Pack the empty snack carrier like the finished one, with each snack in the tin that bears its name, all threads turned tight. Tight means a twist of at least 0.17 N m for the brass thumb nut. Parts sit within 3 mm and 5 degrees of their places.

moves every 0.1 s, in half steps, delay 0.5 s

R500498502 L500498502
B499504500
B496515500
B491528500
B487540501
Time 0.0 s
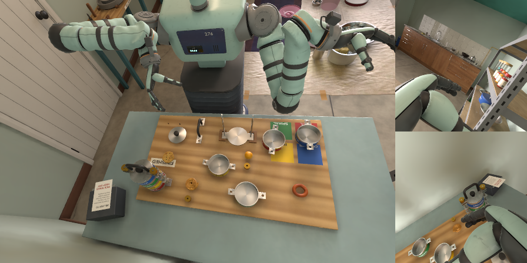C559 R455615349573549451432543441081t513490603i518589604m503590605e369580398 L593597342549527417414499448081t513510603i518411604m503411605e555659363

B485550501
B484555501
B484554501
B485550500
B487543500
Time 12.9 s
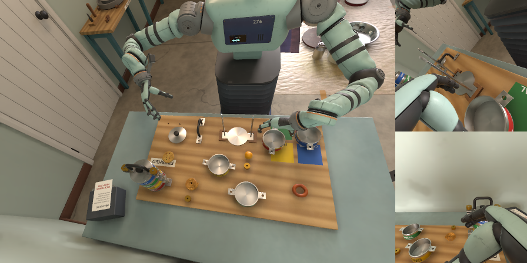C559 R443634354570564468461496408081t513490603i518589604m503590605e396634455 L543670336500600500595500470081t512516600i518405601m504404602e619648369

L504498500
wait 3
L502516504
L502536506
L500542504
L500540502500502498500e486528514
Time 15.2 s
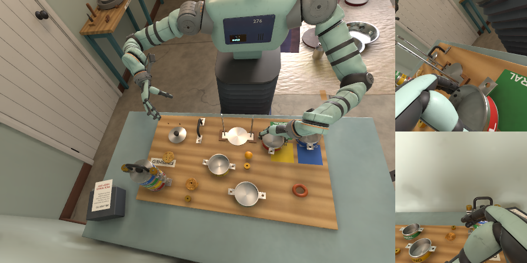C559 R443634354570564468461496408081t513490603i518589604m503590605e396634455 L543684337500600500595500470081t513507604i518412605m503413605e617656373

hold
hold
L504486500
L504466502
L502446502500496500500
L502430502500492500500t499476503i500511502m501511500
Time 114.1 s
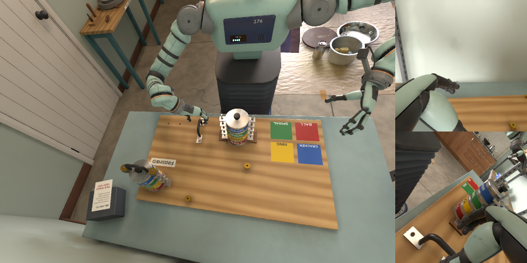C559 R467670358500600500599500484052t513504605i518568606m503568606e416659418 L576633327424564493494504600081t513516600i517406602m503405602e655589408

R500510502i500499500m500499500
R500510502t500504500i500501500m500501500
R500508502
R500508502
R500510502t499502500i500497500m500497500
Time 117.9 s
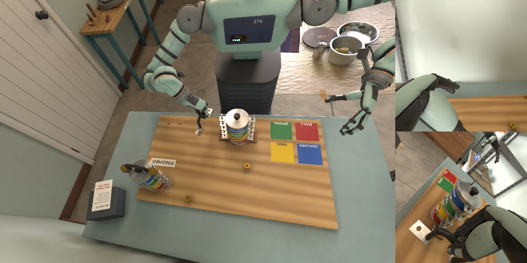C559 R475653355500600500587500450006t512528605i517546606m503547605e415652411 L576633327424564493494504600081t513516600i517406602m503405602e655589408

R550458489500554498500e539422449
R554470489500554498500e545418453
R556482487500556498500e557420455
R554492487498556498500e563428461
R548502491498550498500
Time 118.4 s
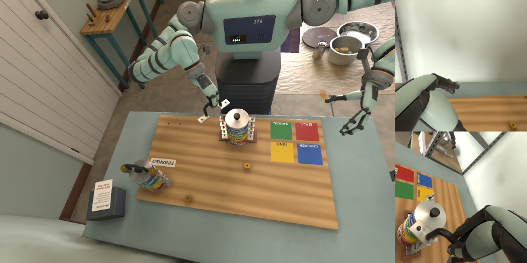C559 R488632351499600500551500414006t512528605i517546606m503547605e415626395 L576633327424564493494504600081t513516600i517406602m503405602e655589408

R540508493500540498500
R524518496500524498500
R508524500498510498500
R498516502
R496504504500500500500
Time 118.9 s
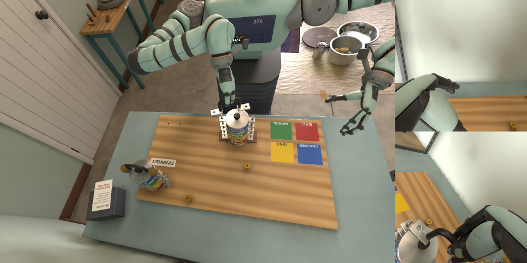C559 R503627347500600500501500400006t512528605i517546606m503547605e430603382 L576633327424564493494504600081t513516600i517406602m503405602e655589408

Rt501508498i500496499
hold
hold
hold
R500498502502502498500
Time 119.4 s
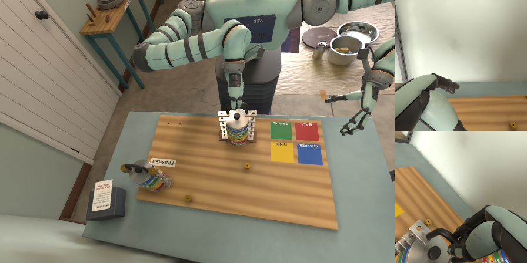C559 R508632346500600500485500401006t512528605i517546606m503547605e437598379 L576633327424564493494504600081t513516600i517406602m503405602e655589408

R500500500504502498500
R500502500504502500500
R500504500504502500500
R500508502
R498510502
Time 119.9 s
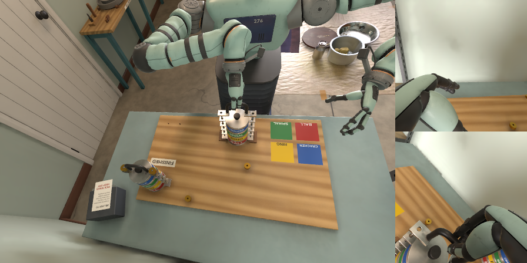C559 R508632346500600500485500401006t513528605i518546606m503547606e438598379 L576633327424564493494504600081t513516600i517406602m503405602e655589408

R498510502
R498512504
hold
Re498512498
hold
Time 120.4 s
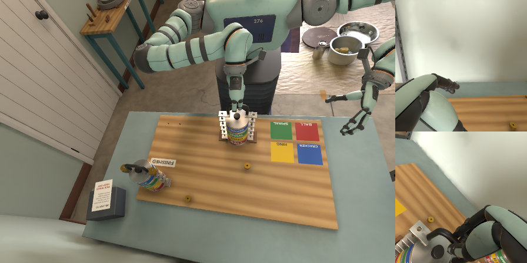C559 R509634345501600503483504401006t513528605i518546606m503547606e438599378 L576633327424564493494504600081t513516600i517406602m503405602e655589408

R498498502
hold
R498502502
R500508502
R500510504
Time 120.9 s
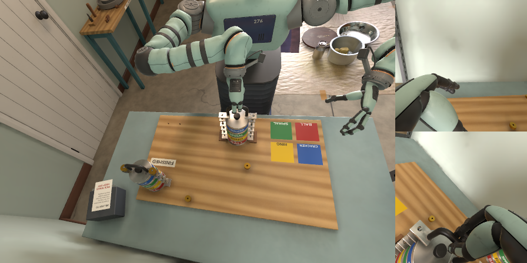C559 R508637346501600504483504401005t513529605i518546606m503547605e438601378 L576633327424564493494504600081t513516600i517406602m503405602e655589408

R498510504t500506498m500499500
R498506502t500503499i500498499
Rt500499500i500501500m500501500
Rt500498500i500502500
Rt500497500i500502500m500503500
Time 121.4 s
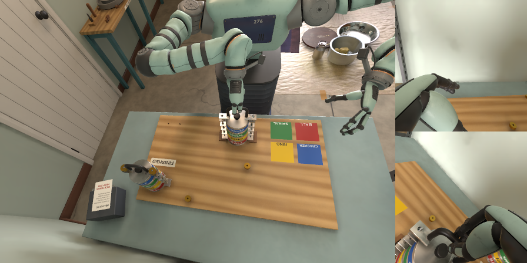C559 R509638345501600503483503401005t513529605i518546606m503547605e438602378 L576633327424564493494504600081t513516600i517406602m503405602e655589408

Rt500497500i500503500m500503500
Rt500494500i500508500m500506500
Rt501490500i500513500m500511500
Rt501493500
Ri500506500
Rt500499500
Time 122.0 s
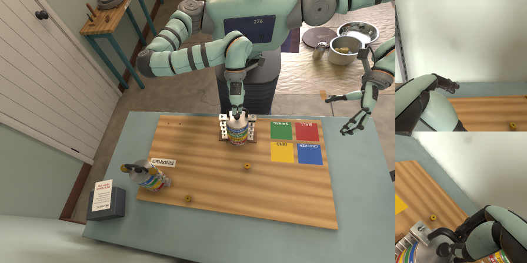C559 R509640345501600503483503401007t512528605i518547606m503548605e438604378 L576633327424564493494504600081t513516600i517406602m503405602e655589408

hold
hold
hold
hold
hold
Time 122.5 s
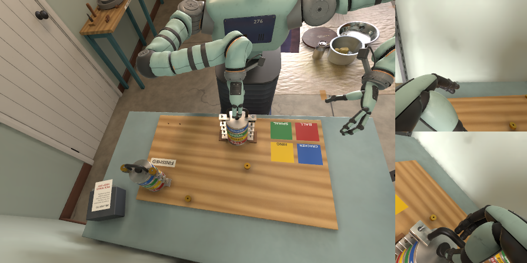C559 R509640345501600503483504401028t513519605i518560606m503559605e438604378 L576633327424564493494504600081t513516600i517406602m503405602e655589408

hold
hold
hold
hold
hold
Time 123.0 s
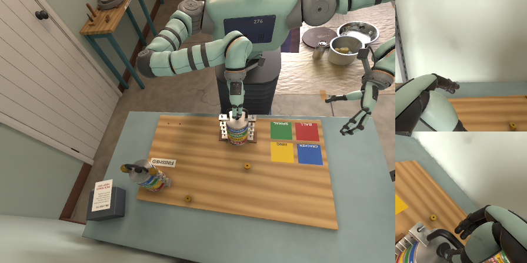C559 R509640345501600503483503401029t513519605i518560606m503560606e438604378 L576633327424564493494504600081t513516600i517406602m503405602e655589408

hold
R498476502
R492458498498504498500
R470462477492518494500
R445478453488534488500e468506515
R429502437484544484500e464528515
R421524428480550484500e464540515
R423542430480550484500
R427554433480548484500
R429564435480546484500
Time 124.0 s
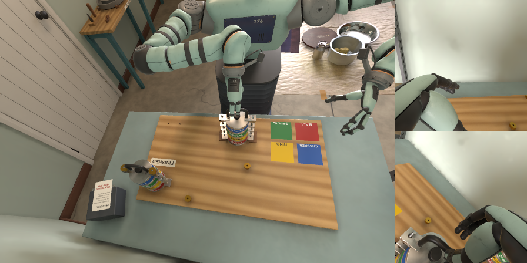C559 R506634343503600501477501403029t513519605i518560606m503560606e436599379 L577633327424564493494504600081t513516600i517406602m503405602e655589408

R431570435480546486500
R433574435480546486500
R433574437480546486500
R433572437482546484500
R435572437482544484500
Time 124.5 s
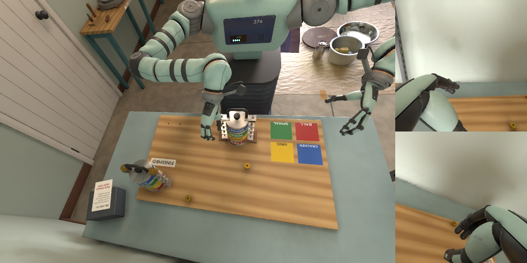C559 R486642323514597480437493423029t513519605i518560606m503560606e428609383 L576633327424564493494504600081t513516600i517406602m503405602e655589408

R439568441482542486500
R443562447482540488500
R457546461486530492500
R473528475490518494500e530530493
R488514490494510496500
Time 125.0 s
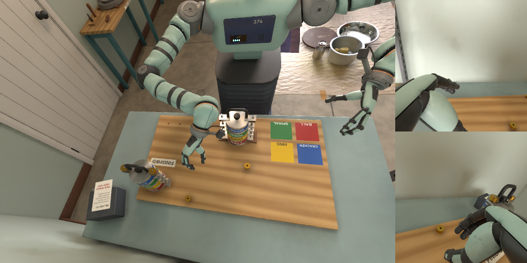C559 R467662304513590458409494459029t513519605i518560606m503560606e428624384 L576633327424564493494504600081t513516600i517406602m503405602e655589408

hold
hold
hold
hold
hold
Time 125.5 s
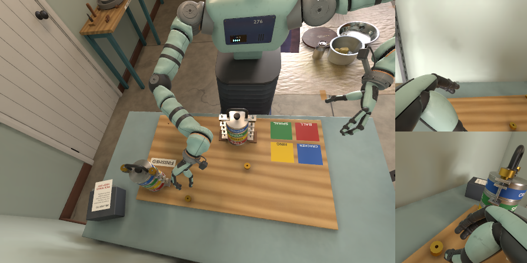C559 R453677290506582444401500490029t513519605i518560606m503560606e436634382 L576633327424564493494504600081t513516600i517406602m503405602e655589408

R500496502
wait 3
Rt500497500i500504500m500496498
Rt499488501i498514501m501485488
Rt500478500i497521500m501478473
Rt500477499i495522498m502481465
Rt501481498i497517497m501491473
Rm501498485
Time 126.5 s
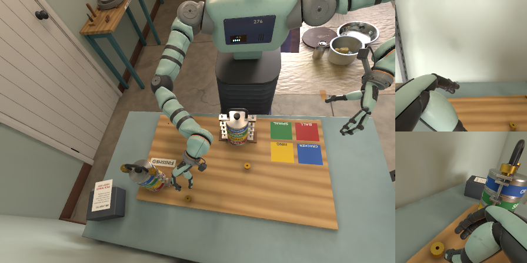C559 R453677290505582443400501491029t513519605i518560606m503560606e437635382 L576633327424564493494504600081t513516600i517406602m503405602e655589408

Rm500499494
Rm500500496
R500498502t500506501i500497501
R500504498t499512501i499492501m500501498
R500508494t499515501i499489502
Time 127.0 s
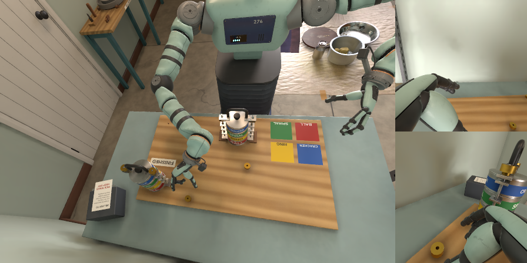C559 R453677290505582443400501491054t513495605i513585605m505536570e437635382 L576633327424564493494504600081t513516600i517406602m503405602e655589408

R500510492500500502500t500512500i500489500
R502510492t500511500i500488500
R500510494t500505500i500489500
R500512494t500506500i500494500
R500512492t500504500i500495500
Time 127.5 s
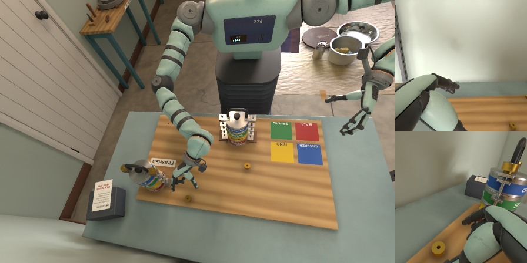C559 R453678289506582443400501491049t513498605i513583605m505536563e438635382 L576633327424564493494504600081t513516600i517406602m503405602e655589408

R500510492t500503500i500496500
R500510494t500499500i500499500
R500512494t500504500i500495500m500500499
R500512494t500501500i500499500m501500500
R500510494t500503500i500496500m501500500
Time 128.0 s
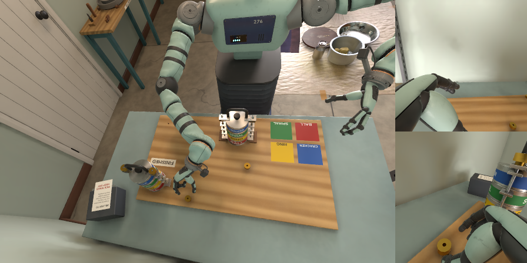C559 R453682286505582443400500491029t513511605i513568605m505537562e442636380 L576633327424564493494504600081t513516600i517406602m503405602e655589408

R500510494t500500499i500501500m500500501
R500510494500498500500t500500499
Rt500499500m499500500
R500498502500500500500
hold
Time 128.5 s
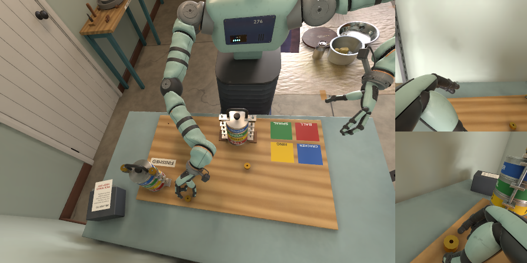C559 R454686283505582443400500491024t513514605i513564605m505537562e446637379 L576633327424564493494504600081t513516600i517406602m503405602e655589408

Rt500505500i500494500
Rt500511500i500488500
Rt500504500i500497500
Rt501508499i501493499m500500498
Rt500502500i500496500m501500500
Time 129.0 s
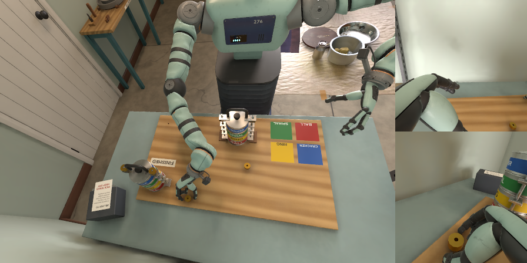C559 R454689282505582443400500491025t513513604i513565605m505537562e450638378 L576633327424564493494504600081t513516600i517406602m503405602e655589408

Rt500504500
Rt499500500i500499500m500500501
Rt500505499i500496498m500500499
Rt501509498i501492497m500500497
Rt501510497i501491497
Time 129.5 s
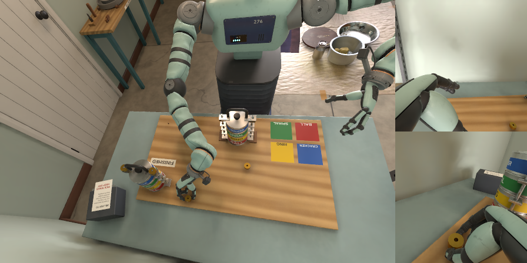C559 R454689282505582443400500491012t513522604i513556605m505537561e450637378 L576633327424564493494504600081t513516600i517406602m503405602e655589408

Rt501511497i501490497m500500497
Rm500500497
hold
Rm500500497
hold
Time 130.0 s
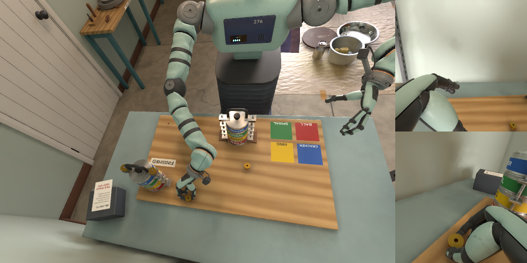C559 R454689282505582443400500491010t513523604i513554605m506537560e450637378 L576633327424564493494504600081t513516600i517406602m503405602e655589408

hold
Rm500500498
hold
hold
Rm500501499
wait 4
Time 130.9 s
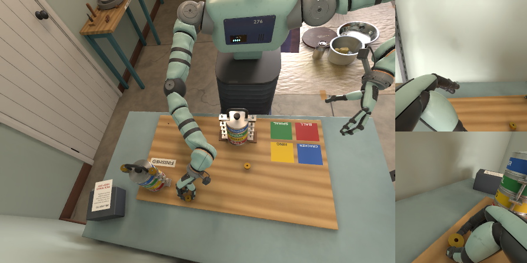C559 R454689282505582443400500491010t513523604i513554605m506537554e450638378 L576633327424564493494504600081t513516600i517406602m503405602e655589408

hold
hold
R496496504
hold
R498496504
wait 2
R498480504
R500464508500496500500
R508458518500486500500t500510498m500500499
R515458532500474500500
R519458548500460498500e417482532
R525454560500450498500
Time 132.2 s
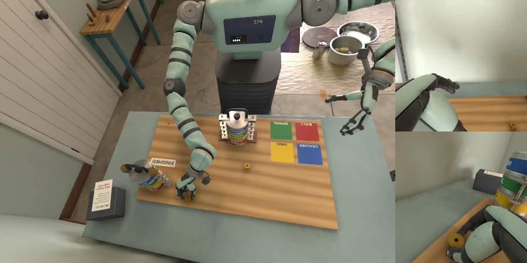C559 R454689282505582443400500491010t513523604i513554605m506538553e450638378 L576633327424564493494504600081t513516600i517406602m503405602e655589408

R529454563502446498500
R529454563502446500500
R531454561500446500500
R531454561500446498500e445462541
R531454561502444498500
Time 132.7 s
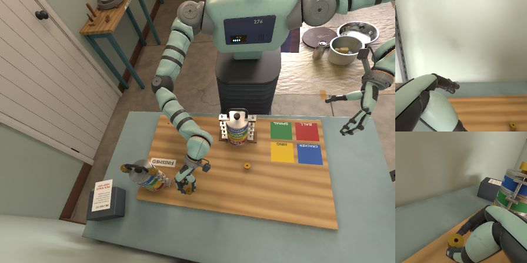C559 R457680287513582444403499476010t512523604i513554605m506538552e435634383 L576633327424564493494504600081t513516600i517406602m503405602e655589408

R531452561502444498500
R531452561500444498500
R531452561500444500500
R533452559502446500500
R535452559502446498500
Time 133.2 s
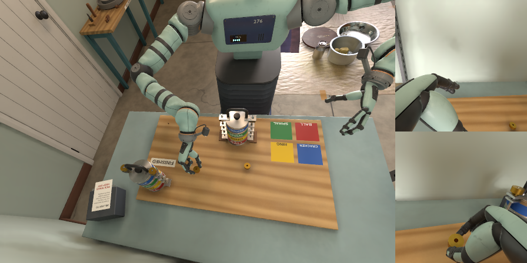C559 R467666305540582459430499429010t512523604i513554605m506538552e415626395 L576633327424564493494504600081t513516600i517406602m503405602e655589408

R535452559500444498500
R533452559500444498500
R533452559502446498500
R535454557502446498500
R531466551500452498500
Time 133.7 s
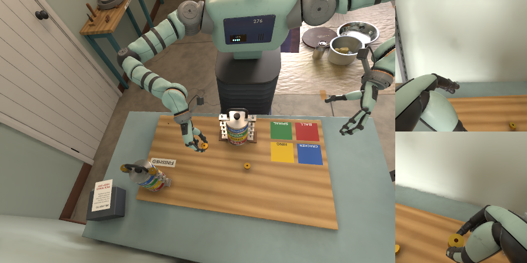C559 R476654322554583485474500403010t512523604i513554605m506538552e406615405 L576633327424564493494504600081t513516600i517406602m503405602e655589408

R527480541500460498500
R515502526502476498500
R504518512502490500500
R502514504500496500500
hold
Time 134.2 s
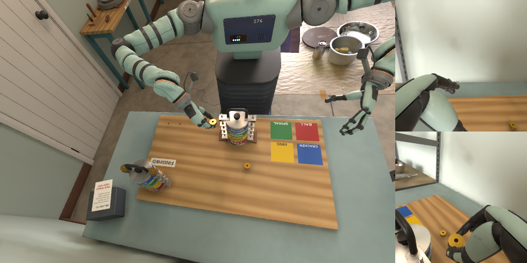C559 R486642339555582515525500403010t512523604i513554605m506538552e404609408 L576633327424564493494504600081t513516600i517406602m503405602e655589408

hold
hold
hold
hold
hold
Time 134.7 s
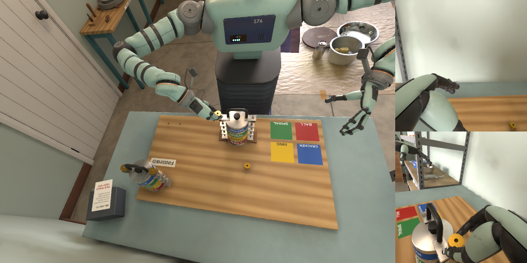C559 R490643345551582526544500410010t512523604i513554605m506538552e405611407 L576633327424564493494504600081t513516600i517406602m503405602e655589408

R500498502
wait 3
R508496510
R516496518500500502500
R514498516
R508502508
R502506504
R498508502
R498510502t500511497i502491498
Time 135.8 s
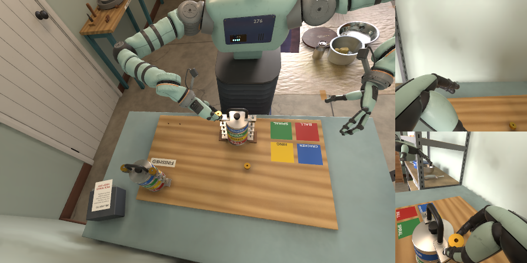C559 R491643346551582526544500410010t512523604i513554605m506538552e405611407 L576633327424564493494504600081t513516600i517406602m503405602e655589408

R500512502
R500512504
R500510502
R500506502
hold
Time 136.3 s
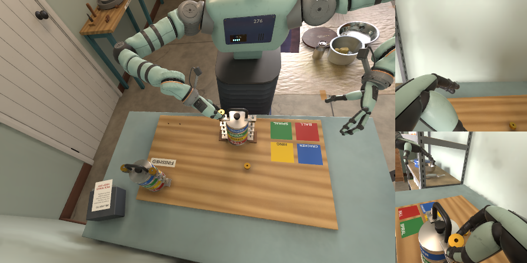C559 R493645348550582526544501410010t512523604i513554605m506538552e405612407 L576633327424564493494504600081t513516600i517406602m503405602e655589408

hold
hold
Li501498498
Li500499499m500503500
Lt500498501i498501500m500520499
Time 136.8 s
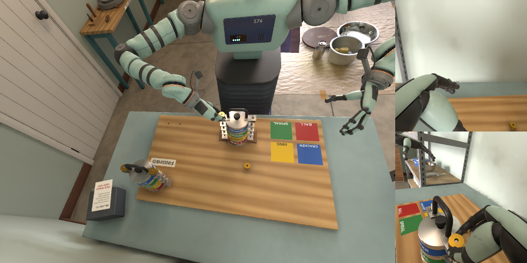C559 R493648348551582526544501410010t511524604i514555605m506538552e405613407 L576633327424564493494504600081t513516600i517406602m503405602e655589408

Lt500496503i496503501m501548484
Lt500495503i496503501m502552466
Rt502510497 Lt500495502m501535465
Lt500497501m501513478
hold
Lm500502495
L498498502t500494501i500502500
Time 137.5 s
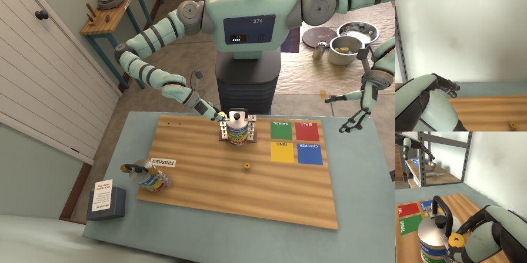C559 R493648348550582526544501410010t511524604i514555605m506538552e405613407 L576633327424564493494504600081t513515601i516409603m504428601e655589408

L486506498500502500500t500488502i500507502
L472520491500506496500t500484501i500511501
L452538481500512492500t500487500i500515501
L431552473500518490500t500489500i500512500
L417560470498520490500i500511500e464608407
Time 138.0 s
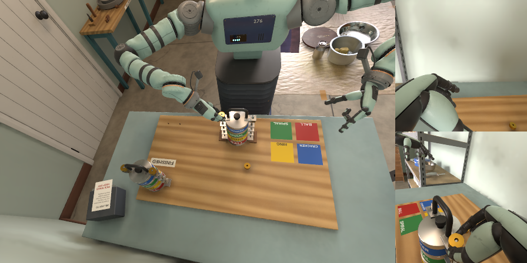C559 R493648348550582526544501410010t512524604i514555605m506538552e405613407 L576633327424564493494504600061t513511603i513411604m505463566e655589408

L411564468498522488500t500493500i500505500
L407566468500522488500i500505500
Rt503510497 L409566468500522488500t500499500i500502500
L409568468498522486500t500494499i500508499m501500498
L409566466498522486500t500501500i500501500m500500499
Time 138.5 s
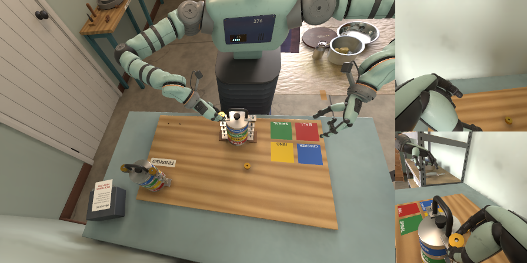C559 R493648348550582526544501410010t512524604i514555605m506538552e405613407 L566642323427568500504504600035t513493604i513427605m505464563e654608395

L415564468500520488500t500493499i500507499m500500499
L423558472500518490500t500501500i500498500m500500501
L440544479498514492500
L460530485498508494500
L482514492498504496500
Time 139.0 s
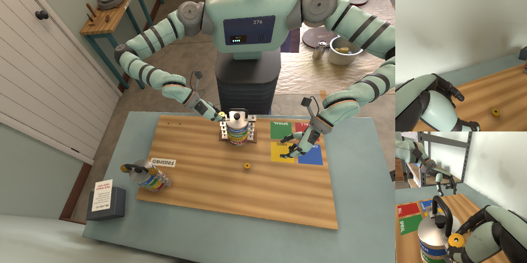C559 R493649348550582526544501410010t512524604i514555605m506538552e405614407 L540661314437576515526503597025t513487604i513435605m505464563e636630372

L496502500
hold
hold
hold
hold
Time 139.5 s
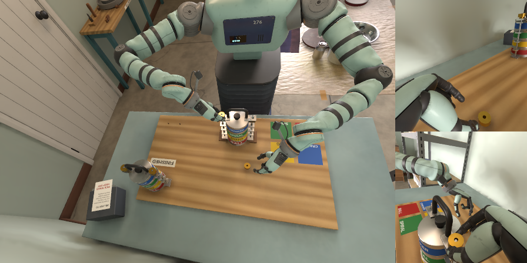C559 R493649348550582526544501410010t513524604i514555605m506538552e405614407 L522676307447581524541500591023t513485604i513436605m505464563e615638361

L500496502
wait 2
L492514508
L482530512
L478534512
L480532512
L482530512
L484524510
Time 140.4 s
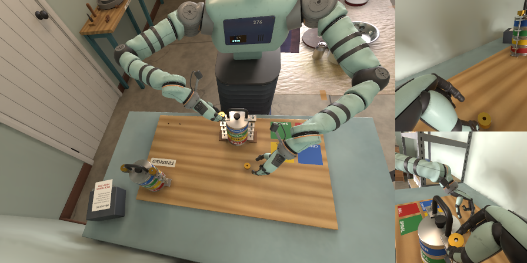C559 R493649348551582526544501410010t513524604i514555605m506538552e405614407 L521677307448582524542500591023t513486604i513435605m505464563e614638361

L490512508
L496502504500500500500
hold
Lt500497500i500502500
Lt500492500i500507500
